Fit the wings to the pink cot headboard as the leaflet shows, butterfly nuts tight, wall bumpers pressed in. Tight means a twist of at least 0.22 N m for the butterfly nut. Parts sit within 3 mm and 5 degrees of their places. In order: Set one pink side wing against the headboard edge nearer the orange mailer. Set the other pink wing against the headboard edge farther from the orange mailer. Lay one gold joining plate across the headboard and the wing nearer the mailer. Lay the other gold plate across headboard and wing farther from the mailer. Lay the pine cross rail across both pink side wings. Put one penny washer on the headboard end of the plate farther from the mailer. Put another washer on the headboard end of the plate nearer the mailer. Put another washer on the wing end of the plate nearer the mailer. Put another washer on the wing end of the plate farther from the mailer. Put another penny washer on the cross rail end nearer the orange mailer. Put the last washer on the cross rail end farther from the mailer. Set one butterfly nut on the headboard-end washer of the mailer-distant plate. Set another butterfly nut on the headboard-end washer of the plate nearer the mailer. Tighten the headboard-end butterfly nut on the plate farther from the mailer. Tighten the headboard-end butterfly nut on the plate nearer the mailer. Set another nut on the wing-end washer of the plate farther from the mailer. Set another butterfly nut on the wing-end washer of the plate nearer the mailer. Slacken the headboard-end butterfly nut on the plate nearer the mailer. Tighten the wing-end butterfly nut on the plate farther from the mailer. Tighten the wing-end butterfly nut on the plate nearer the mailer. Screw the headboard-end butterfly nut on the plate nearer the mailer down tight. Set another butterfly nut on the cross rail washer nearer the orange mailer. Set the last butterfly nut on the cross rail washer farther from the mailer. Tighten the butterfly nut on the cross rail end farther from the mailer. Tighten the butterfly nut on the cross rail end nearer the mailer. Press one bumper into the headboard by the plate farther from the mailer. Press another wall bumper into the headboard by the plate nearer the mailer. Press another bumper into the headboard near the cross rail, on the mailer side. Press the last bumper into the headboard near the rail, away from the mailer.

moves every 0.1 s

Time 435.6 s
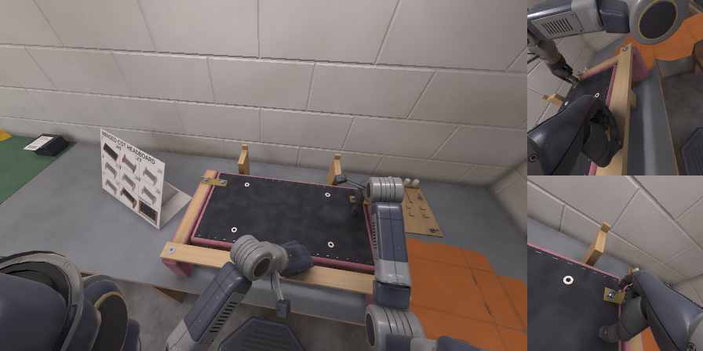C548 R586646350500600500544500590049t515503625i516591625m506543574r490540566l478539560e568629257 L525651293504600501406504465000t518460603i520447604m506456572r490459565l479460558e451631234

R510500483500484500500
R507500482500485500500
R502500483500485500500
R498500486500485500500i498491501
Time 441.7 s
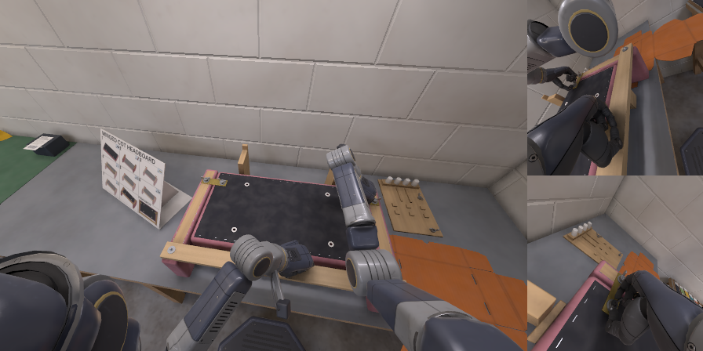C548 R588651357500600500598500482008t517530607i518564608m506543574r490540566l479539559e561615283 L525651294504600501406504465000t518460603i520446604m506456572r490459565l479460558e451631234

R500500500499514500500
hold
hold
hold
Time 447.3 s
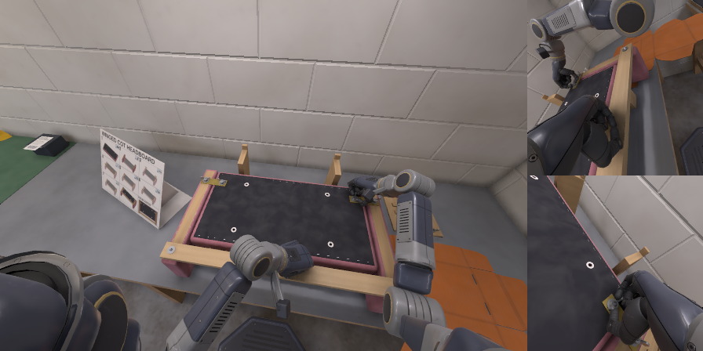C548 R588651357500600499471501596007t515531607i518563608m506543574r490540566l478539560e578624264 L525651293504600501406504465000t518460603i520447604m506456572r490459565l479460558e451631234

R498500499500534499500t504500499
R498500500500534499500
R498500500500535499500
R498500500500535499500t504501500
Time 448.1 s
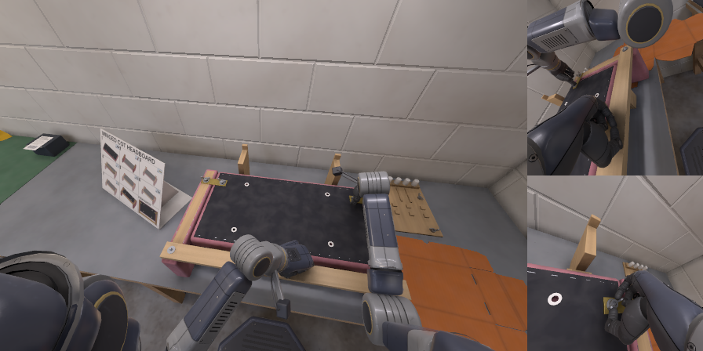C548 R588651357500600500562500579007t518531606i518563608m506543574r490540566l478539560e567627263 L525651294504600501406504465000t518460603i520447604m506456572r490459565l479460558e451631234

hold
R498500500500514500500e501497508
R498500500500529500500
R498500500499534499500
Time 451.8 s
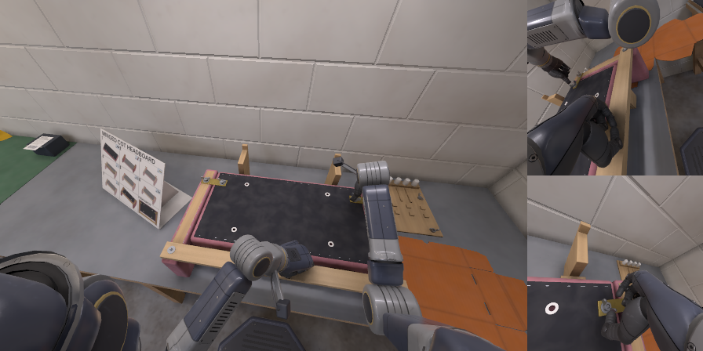C548 R588644357500600498561502579017t519524607i517570608m506543574r490540566l478539560e569625266 L525651294504600501406504465000t518460603i520446604m506456572r490459565l479460558e451631234

R500499501501448500500
R501499500500452501500
R501498500501470501500
hold
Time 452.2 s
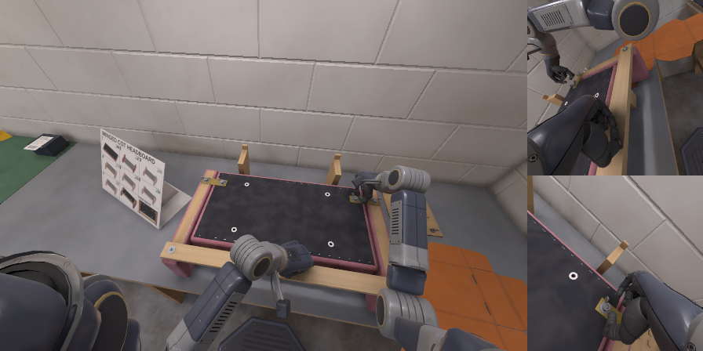C548 R588644358500600500501500600017t517524607i517570608m506543574r490540566l478539560e575625264 L525651294504600501406504465000t518460603i520446604m506456572r490459565l479460558e451631234

R499500499500499500500
hold
R499501500500497500500t500501500
R500504500500483500500t500503499i501497499r500500499l500500499
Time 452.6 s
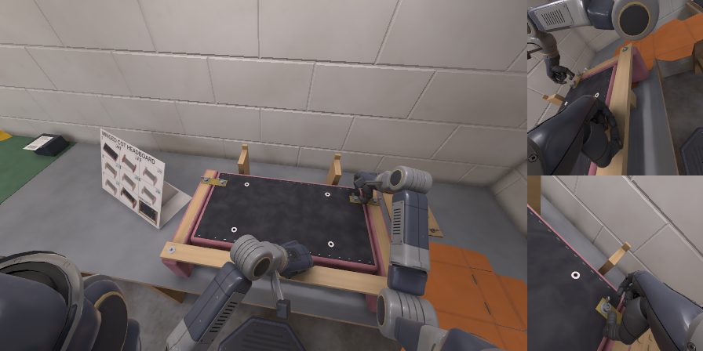C548 R588644358500600500498500600017t517524607i517570608m506543574r490540566l478539560e575625264 L525651294504600501406504465000t518460603i520446604m506456572r490459565l479460558e451631234

R500507500500469500500t500504500i500497500r499500500
R499506500500463501500t500502499i500498499
R499501500500462501500t500504499i500497499m500500498r500501498l501500498
R500499500500462500500t500502500i500495500m500500501r500500501l501500500
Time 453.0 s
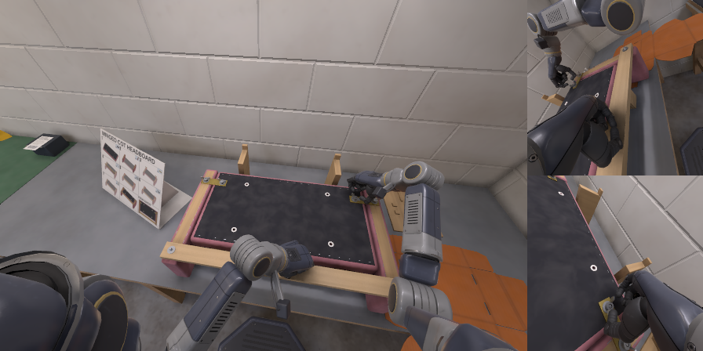C548 R588646358500600499448500585012t517528606i517567607m506543574r490540565l478539559e582619269 L525651294504600501406504465000t518460603i520446604m506456572r490459565l479460558e451631234

R499499500500461500500t500502501i500496501
R498499500500461500500i500500501r500500501
R498499500501462500500t500502499i500498499m500501499r500500499
R498500500501462500500t500501500i500499500m500501500r501500500
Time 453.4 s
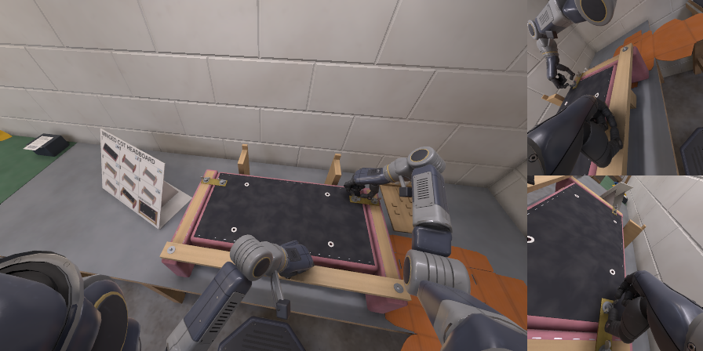C548 R587646358500600499409500541008t517530607i518564608m506543574r490540566l479539559e589607280 L525651293504600501406504465000t518460603i520446604m506456572r490459565l479460558e451631234

R498501500500464500500t500501499i500497499m500500499r500500499
R498505500500478500500t501505498i501494498m500500498r500501498l500500498
R499510499t500501499i500498499m500500501r499500500l500500501
R500512498t500499501i500501501r500500501l500500501
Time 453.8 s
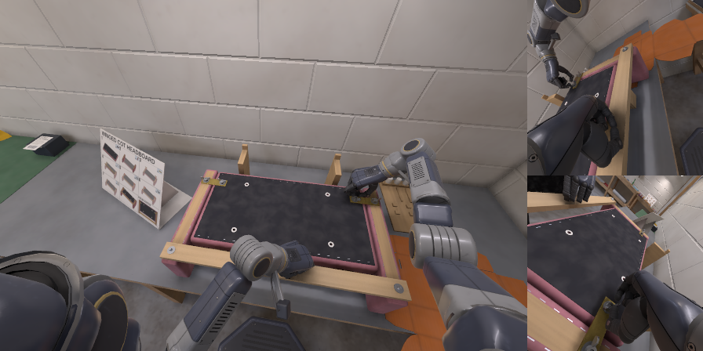C548 R587648358500600500400500508002t518534605i518559606m506543573r490541564l479539558e589597289 L525651293504600501406504465000t518460603i520446604m506456572r490459565l479460558e451631234

R500510499m500500502
R500506499
R499501499500500500500
R499501499
hold
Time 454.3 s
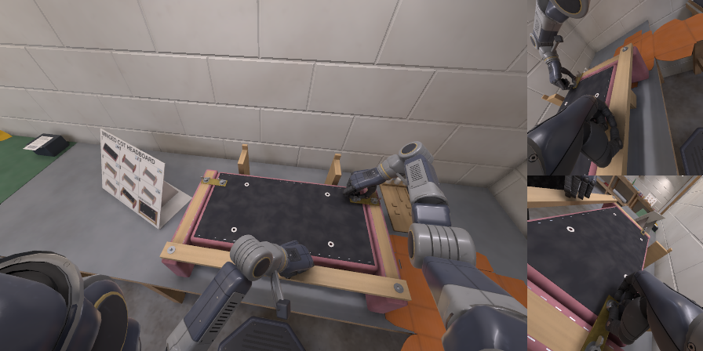C548 R587651358500600500400500508006t517532605i518562608m506543574r490540566l479539560e589597289 L525651293504600501406504465000t518460603i520446604m506456572r490459565l479460558e451631234

R500501499500502500500
R500501499500514500500t500498502
R500502499500526500500
R500502498500532500500
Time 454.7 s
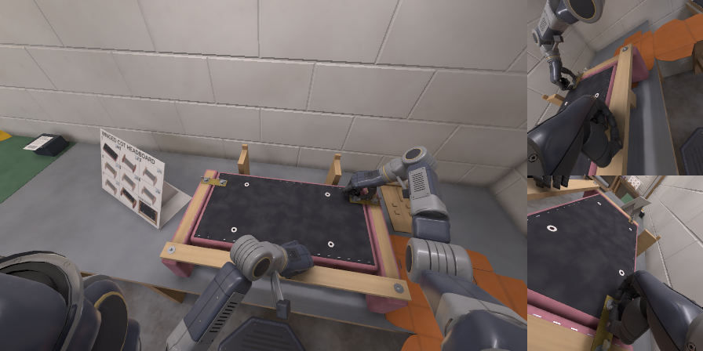C548 R587651358500600500406500533007t517530607i518562608m506543574r490540566l479539560e589604284 L525651293504600501406504465000t518460603i520446604m506456572r490459565l479460558e451631234

R499501497500533500500e495531470
R499500497500533500500t502500501
R499500498500530500500t504500500
R499500499500519500500i499500500
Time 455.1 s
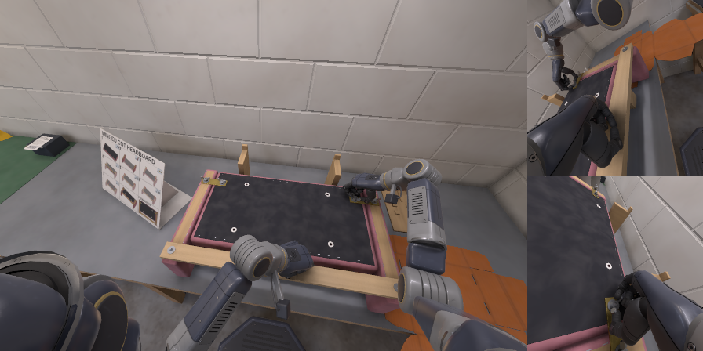C548 R587651358500600500429500570007t510530607i519563608m506543574r490540566l479539560e585616272 L525651294504600501406504465000t518460603i520446604m506456572r490459565l479460558e451631234

R499500499500508500500t507501500
Rt509501500
Rt511501499
R500500500500503500500t512502499
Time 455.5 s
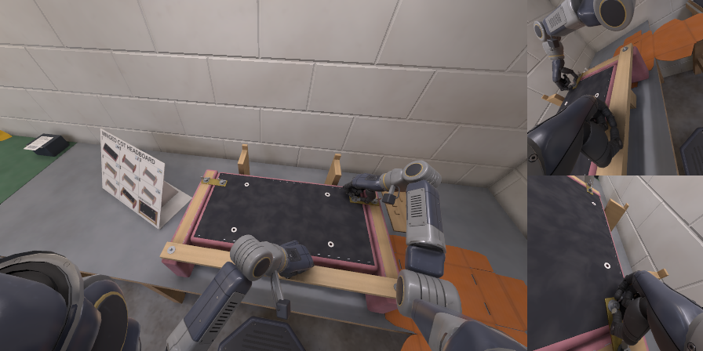C548 R587651357500600499431501572007t509530607i519563608m506543574r490540566l479539560e585617271 L525651293504600501406504465000t518460603i520446604m506456572r490459565l479460558e451631234

R500500500500510500500t513502499
R500500500500518500500t514502499
R500500500501522500500t516503498i498500500
R501500500501522500500t519503498
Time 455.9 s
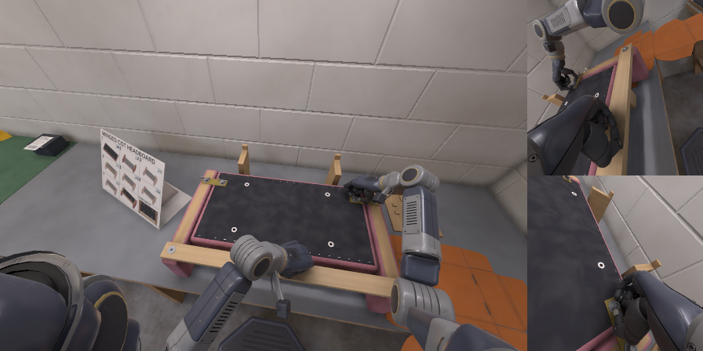C548 R587651357500600499449500586006t505531606i520562608m506543574r490540566l479539560e582620268 L525651294504600501406504465000t518460603i520446604m506456572r490459565l479460558e451631234

R501500500500515500500t520503498
Ri496501500
Rt522503497
Rt522504497
R502499501501504499500t523503496i495502500
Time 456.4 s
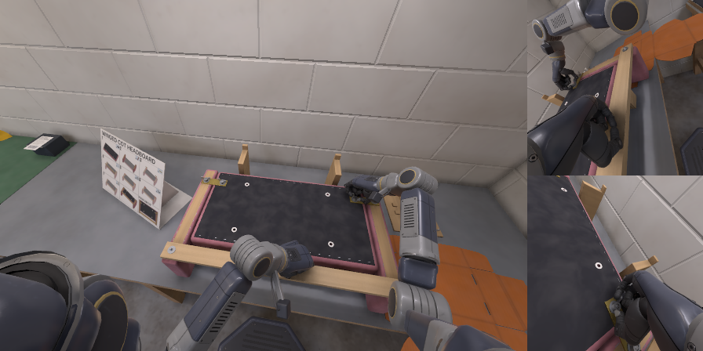C548 R587651357499600499454501589006t503532606i519562607m506543574r490540566l479539560e581622266 L525651294504600501406504465000t518460603i520446604m506456572r490459565l479460558e451631234

R502499501501498499500t523503496 L499505500
R502499501501490500500t524503496i495503501 L499503499
R502499501500487500500i495503501 L499501499
R502499501500486499500t523502495 L499497499l500500501
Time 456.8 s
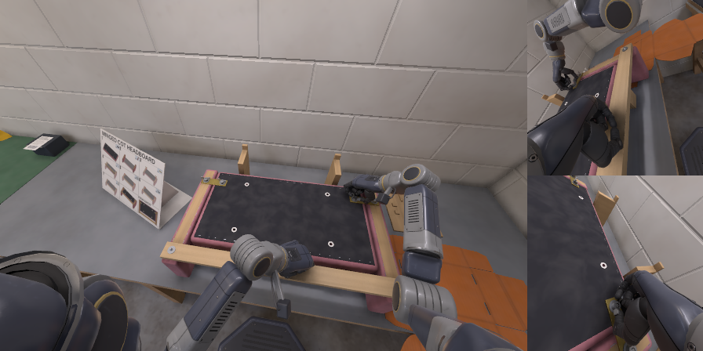C548 R587651357499600499441500581006t506532606i518563607m506543574r490540566l479539560e583619269 L525651294503600501406503465000t518461604i519446605m506456572r490459565l479460558e451632235

R501498501501486499500t523502495i495503501 L499488499t500503502i499496502
R500498501501486500500t521501495i495504501 L499478500t500503501i499496501m500500501r500500501
R499497501501485500500t521501495 L496472502500499500500t499504501i499496500m500500502l500500501
R499497500500484500500t519500495i494505501 L490471506500496500500t500503500
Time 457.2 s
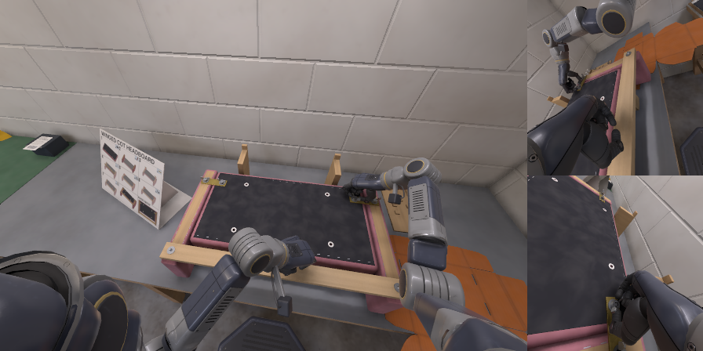C548 R587652357500600499420500560007t512531606i518564606m506543574r490540566l479539560e586614274 L524642294503600501407503464002t518465606i518441607m506456573r490459565l478460559e448633245

R498497500500484500500t518500495 L478475517500492500500t500502500l500501501
R498496499500484500500t516498496i494507502 L468479527500488500500
R497496499500484500500 L463480531499485500500
R496497498500483500500t512497497i493507502 L462480532499485500500
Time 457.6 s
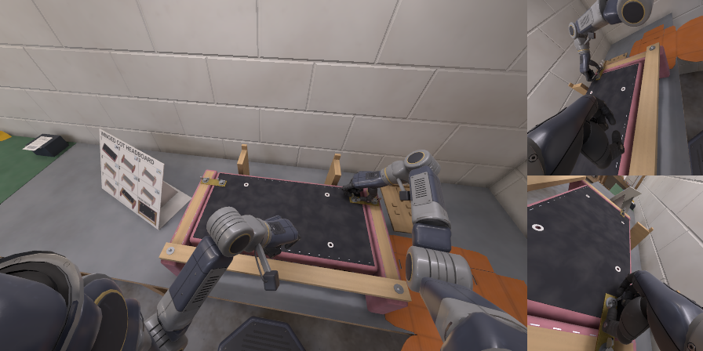C549 R587651358500600500407500536013t522529604i517570609m506543574r490540566l479539560e588606280 L512632304502600500414502449004t518467606i518439608m506456574r490459566l478461560e445633254

R495497496500482500500t509497498i494503500 L462479532500485501500e487496532
R495494495500483500500t505496499i499499499 L462479531500485501500e484494534
R497487495500487499500t502497500i500496498 L462480530500486500500e484492533
R500480496500493499500i501496498 L463480531500486501500e485491531
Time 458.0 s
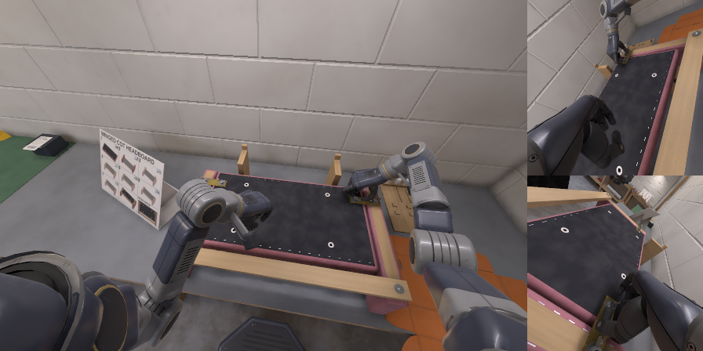C549 R587648357500600500401500512018t529524602i516572609m506543574r490540566l479539560e590599286 L496623319502600500428502431004t518467606i518439608m506456574r490459566l478461560e440631267

R509481495500503500500t492499503 L464480533500485501500e485488531
R517485493500513500500t491500503 L465481534500485501500
R520488492499518500500t491501503 L465481533500485501500
R520488491499519500500t494501501 L465480532500486500500
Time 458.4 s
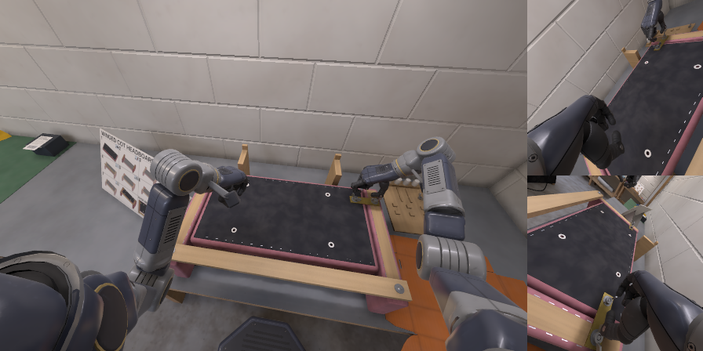C549 R592642355500600500403500523018t521524605i517570608m506543574r490540566l479539560e593601282 L482615333501600500444501417004t518467606i518439608m506456574r490459566l478461560e433625280

R519489491500518500500 L464480531500486500500
R519489491500518500500 L463480532500485501500
R519489491500518500500i500499500 L463480532500485501500
R519490492500518500500 L464480532501485501500
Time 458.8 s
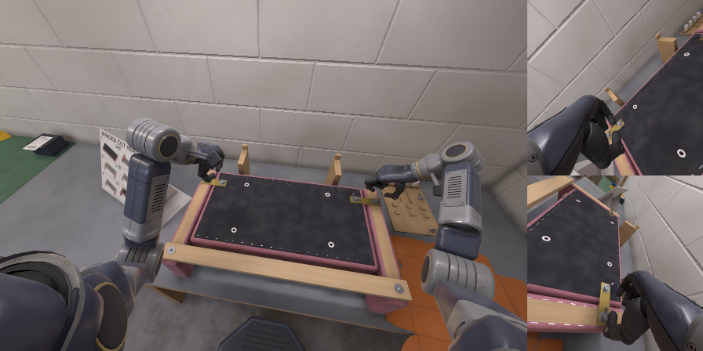C549 R602636352500600499415500552017t517525606i517570607m506543574r490540566l479539560e595606276 L464605350500600500466500406004t518467606i518439608m506456574r490459566l478461560e428617291

R519489492500518500500 L464480532501485501500
R519489491500518500500 L467481530500487500500e487479518
R519489491500518499500t500501500 L480488517500492500500
R519489492500518499500 L493496504
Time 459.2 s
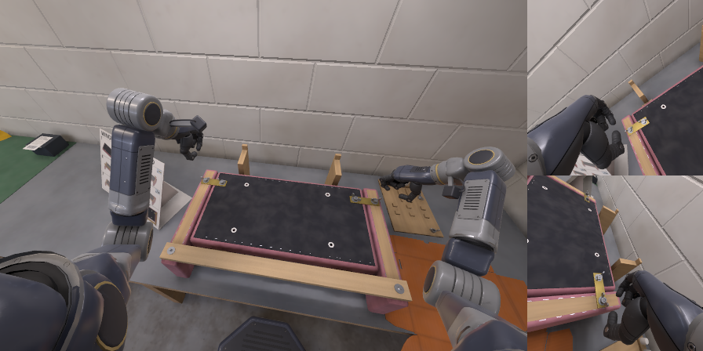C549 R611632348500600499433500574016t517525606i517569607m506543574r490540566l479539560e596609270 L451598362500600500484500401004t518467606i518439608m506456574r490459566l478461560e423609298

R520489491500518500500
R519490491500518500500e504503491
R519490492500518500500
R519489492500518500500
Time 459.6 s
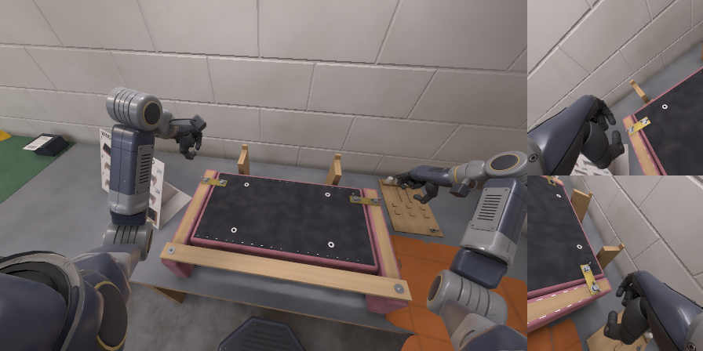C548 R620627345500600500457500590016t517525606i517569607m506543574r490540566l479539560e597611267 L451598362500600500484500401004t518467606i518439608m506456574r490459566l478461560e423609298

R519489492500518499500
R519489492500518499500
R519489491500518500500t500503499i500497499m500500499r500500499l500500499
R519489491500518500500t501500500i500500501m500501500r499500500l501500500
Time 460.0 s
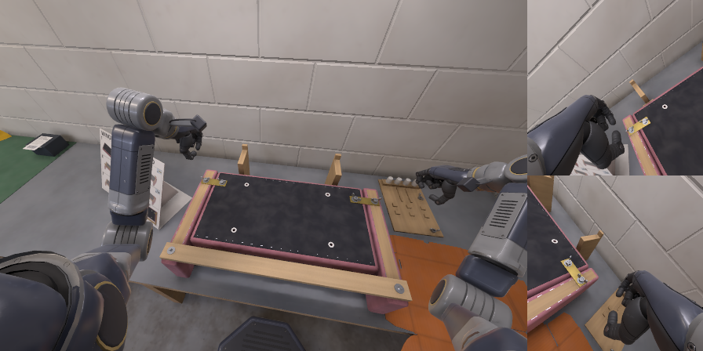C549 R629622342500600500484500599015t517526606i517568607m506543574r490540566l479539560e598612264 L451598362500600500484500401004t518467606i518439608m506456574r490459566l478461560e423609298

R519489492500518500500i500500501m500501500r500500501l501500500
R519489492500518500500i500500501m500500501r500500501
R519489492500518499500t500500501
R519489492500518499500
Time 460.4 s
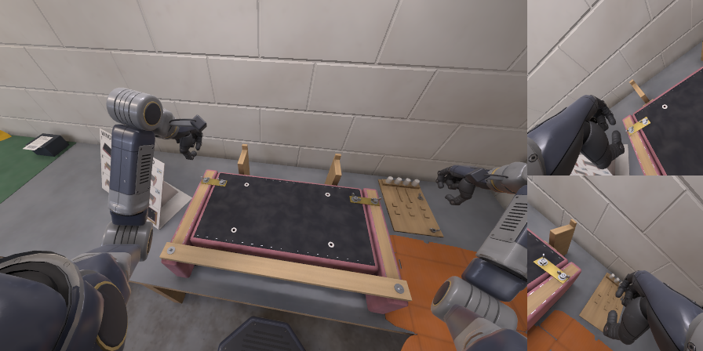C548 R637618339499600500508500600015t518526606i517568608m506544575r490540566l479539560e599611264 L451598362500600500484500401004t518467606i518439608m506456574r490459566l478461560e423609298

R519489491500518500500
R519489491500518500500
R519489492499518499500
R519489492499518499500
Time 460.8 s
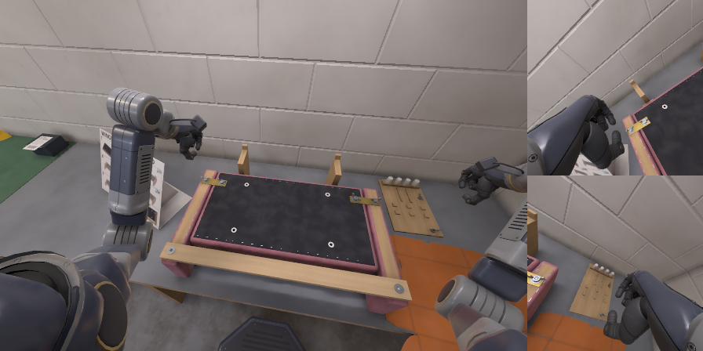C548 R647613335500600500539500592014t517526607i517568608m506544575r490540566l479539560e600610264 L451598362500600500484500401004t518467606i518439608m506456574r490459566l478461560e423609298

R518489492500518500500
R518489491500518500500
R519489491500518500500
R519489492500518499500t500501500
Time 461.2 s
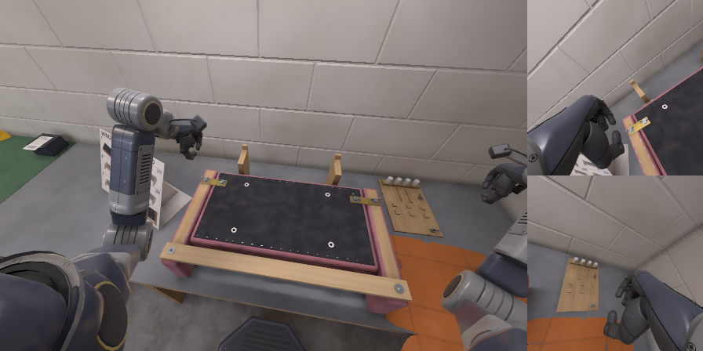C549 R655609332499600500563501577014t517526607i517568608m506544575r490540566l479539560e603607266 L451598362500600500484500401004t518467606i518439608m506456574r490459566l478461560e423609298

R519489492500518499500
R518489492500518500500t500501499i500499499m500500499
R519488492500519500500
R519489492500518499500
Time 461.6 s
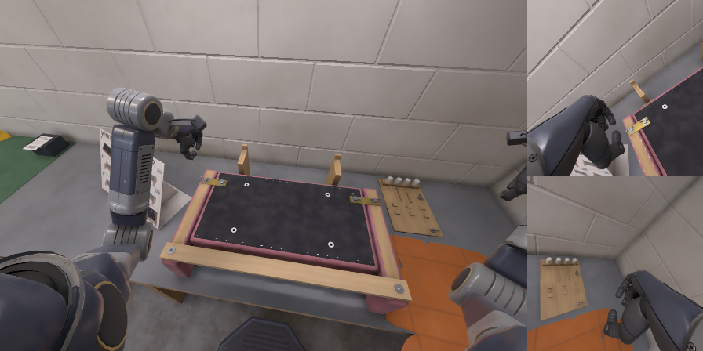C548 R663605329499600500581501559013t518527606i517567608m506544574r490540566l479539560e605602268 L451598362500600500484500401004t518467606i518439608m506456574r490459566l478461560e423609298

R518489491500518499500
R518489491500518500500
R519489492499518500500
R517489492499517499500
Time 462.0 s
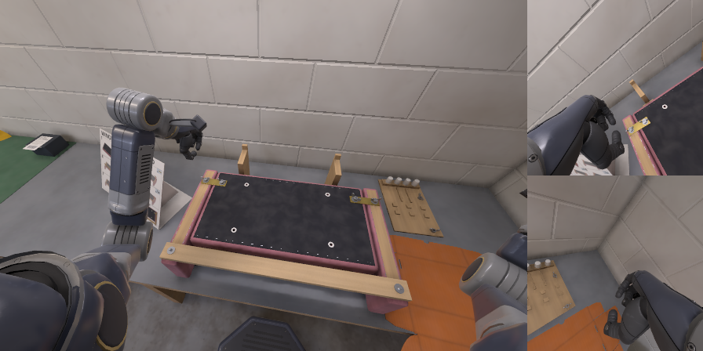C548 R673599325499600499595501531013t518527606i517567607m506544574r490540566l479539560e608596271 L451598362500600500484500401004t518467606i518439608m506456574r490459566l478461560e423609298

R510493495500510499500
hold
hold
hold
R499499499500500500500
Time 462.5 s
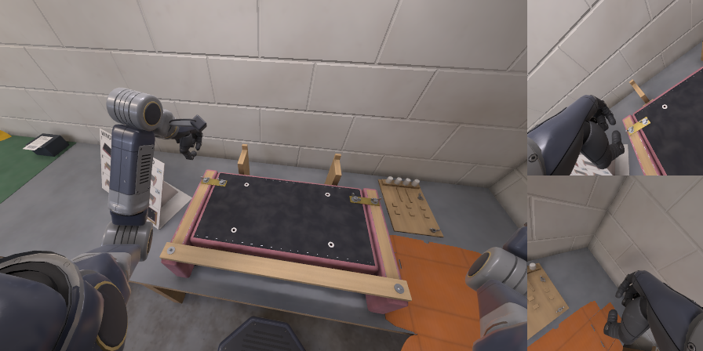C549 R676598324500600499598500522013t518527606i517567607m506544574r490540566l479539560e609594272 L451598362500600500484500401004t518467606i518439608m506456574r490459566l478461560e423609298

B500499500
B501494505
R499499499 B502483515
B504471527
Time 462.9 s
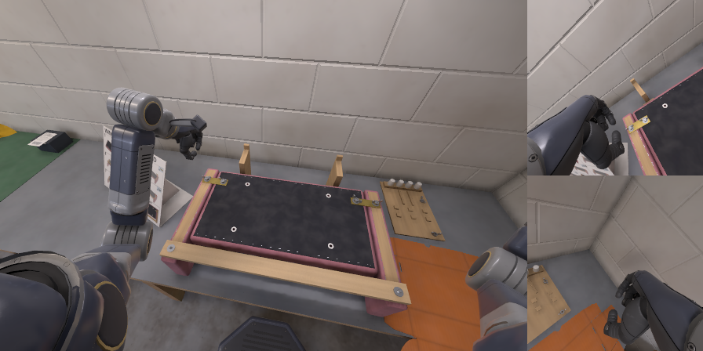C549 R677597324500600499598500522013t518527606i517567607m506544574r490540566l479539560e611594272 L451598362500600500484500401004t518467606i518439608m506456574r490459566l478461560e424609298

B506461536
B508453542
B508448547
B509446550
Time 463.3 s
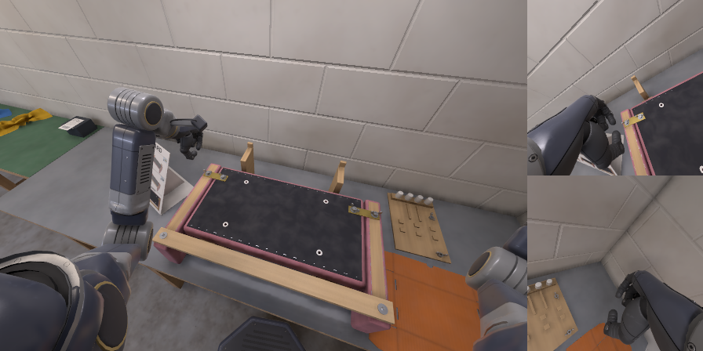C548 R676598324500600499598501522013t518527606i517567607m506544574r490540566l479539560e607594270 L451598362500600500484500401004t518467606i518439608m506456574r490459566l478461560e421609301

B509446549
B509449547
B508455542
B506463535
